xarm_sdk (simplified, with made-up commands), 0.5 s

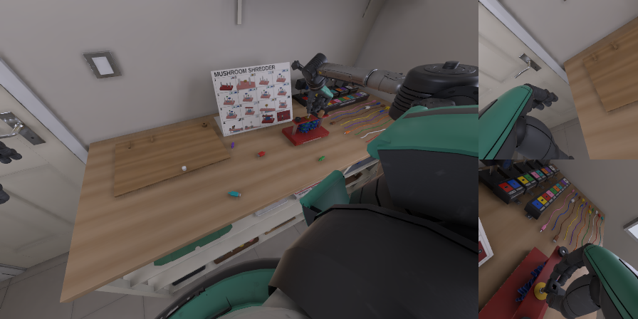R 402 -717 152, 1 1 -100, -14 -99 -1, 17, tips 15 30 125, 23 62 125, 6 62 125, -10 43 56, -22 41 51. L 486 189 280, 0 0 -100, -100 0 0, 96, tips 15 12 123, 21 -106 124, 4 -106 125, -13 -107 122, -28 -104 102. Base. Head -37 46. Camera 79 -49 528, 53 -42 -74, -60 -80 2
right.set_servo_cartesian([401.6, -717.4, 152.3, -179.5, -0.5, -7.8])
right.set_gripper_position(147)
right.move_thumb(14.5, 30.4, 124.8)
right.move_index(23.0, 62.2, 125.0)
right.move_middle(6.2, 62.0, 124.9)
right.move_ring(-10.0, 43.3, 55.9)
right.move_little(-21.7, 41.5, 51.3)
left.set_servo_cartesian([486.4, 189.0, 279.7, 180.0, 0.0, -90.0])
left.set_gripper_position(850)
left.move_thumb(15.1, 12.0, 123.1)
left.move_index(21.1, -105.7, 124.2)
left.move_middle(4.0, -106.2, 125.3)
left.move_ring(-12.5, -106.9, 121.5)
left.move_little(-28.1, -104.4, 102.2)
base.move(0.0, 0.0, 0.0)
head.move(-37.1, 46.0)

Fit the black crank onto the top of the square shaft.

right.set_servo_cartesian([402.7, -717.2, 145.6, -179.8, 0.1, -6.1])
right.set_gripper_position(16)
right.move_thumb(15.3, 51.0, 118.3)
right.move_index(21.9, 54.3, 122.5)
right.move_middle(5.6, 50.4, 119.4)
right.move_ring(-10.3, 42.8, 56.0)
right.move_little(-21.0, 40.6, 52.1)
left.set_servo_cartesian([486.3, 189.0, 279.7, 180.0, 0.0, -90.0])
head.move(-37.2, 45.8)
